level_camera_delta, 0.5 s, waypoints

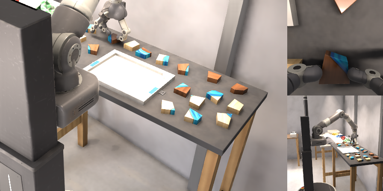R -60 895 1662, 1 100 0, -78 0 62, 40, tips 0 -33 158, 30 107 170, 0 30 160, -30 109 169. Base. Camera 926, 5 59 81, 100 -9 0

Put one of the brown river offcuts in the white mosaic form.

R505461479500547500485t500507497i500490505m500490496r500490505 B500500500
